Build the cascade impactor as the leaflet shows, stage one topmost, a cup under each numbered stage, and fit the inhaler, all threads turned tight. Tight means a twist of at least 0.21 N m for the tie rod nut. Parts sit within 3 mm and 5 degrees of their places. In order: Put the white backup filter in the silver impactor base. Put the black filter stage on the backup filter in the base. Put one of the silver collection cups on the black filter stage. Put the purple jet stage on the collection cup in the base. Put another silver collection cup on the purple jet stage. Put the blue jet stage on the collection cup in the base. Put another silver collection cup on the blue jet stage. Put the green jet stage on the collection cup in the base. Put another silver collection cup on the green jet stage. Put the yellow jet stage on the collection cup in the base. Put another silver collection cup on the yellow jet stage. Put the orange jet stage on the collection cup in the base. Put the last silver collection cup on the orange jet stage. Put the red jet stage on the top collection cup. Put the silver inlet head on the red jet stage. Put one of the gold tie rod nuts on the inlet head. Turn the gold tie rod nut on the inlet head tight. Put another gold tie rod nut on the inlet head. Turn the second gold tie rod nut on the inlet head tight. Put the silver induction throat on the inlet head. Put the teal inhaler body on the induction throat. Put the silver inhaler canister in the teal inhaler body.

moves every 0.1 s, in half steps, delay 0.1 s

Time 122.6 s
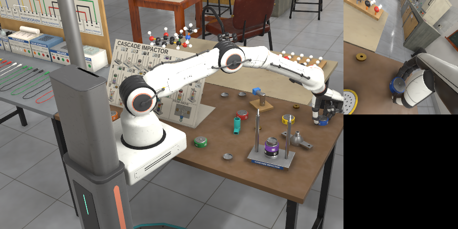C531 R654763659501600500582499558048t521530677i534600679m509600679r486557594l470556584e540656606

Rt501507498i499499498m500500498r500501497l500500498
Rt502513497i498497498m500498498r500500496l501500496
Rt502514498i499495499m500496499r500500496
Rt501513498i499493499m500494499r500500496l501501496
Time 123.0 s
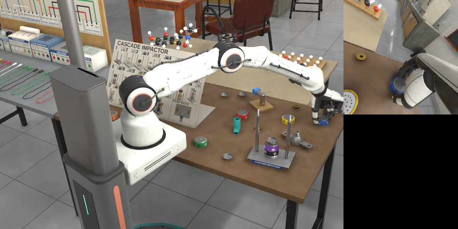C531 R654764659501600500582499558048t521532676i534601678m509601677r486557590l470556581e540656606

Ri499492499r500500496l501501496
Rr500501496
R496496498r500501496l500501497
R494480496r500501496l500501497
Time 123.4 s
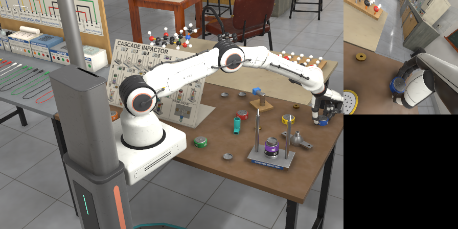C531 R654764659501600500582499558048t521532676i534601678m509601678r486558585l470557577e540656606

R490462493500496500500
R477452482500486500500r499501496l500501497
R456460469500474500500
R437466456500466502500
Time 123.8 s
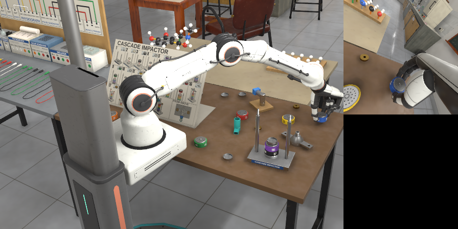C531 R649756655502600500575499566048t521532676i534601678m509601678r486558581l469559573e538645603

R424466445500462502500r500502499l500501499
R416464436500462502500
R414466434500464504500
R410468434500464506500r499502499
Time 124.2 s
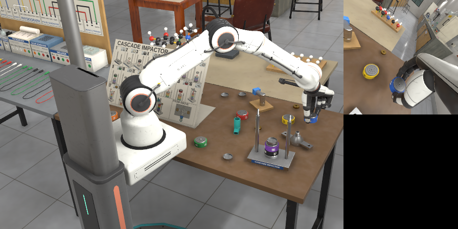C531 R632749642503600499554499584048t521532676i534601678m509601678r486560580l469560572e531628594

R412470436500464506500
R414470436500464506500
R414472436500466506500
R412472434500466506500
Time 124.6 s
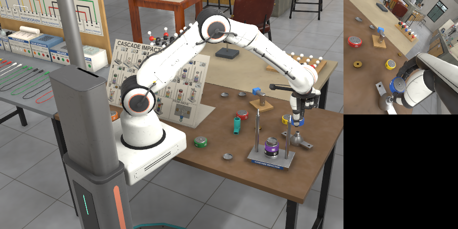C531 R613743628503600500531499595048t521532676i534601678m509601678r485561579l469560572e524617586

R411470430500464506500
R414472430500462506500
R420476431498462506500
R429482427498462506500
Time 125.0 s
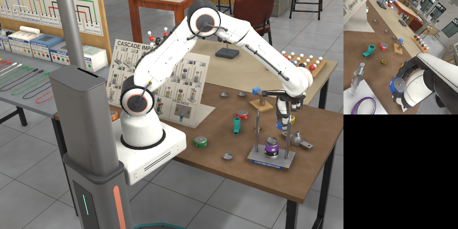C531 R593737611503600500500500600048t521532676i534601678m509601678r485561579l469560572e517609579

R439486428498462506500
R454498435498462506500
R470510446498466506500
R482524463498478506500
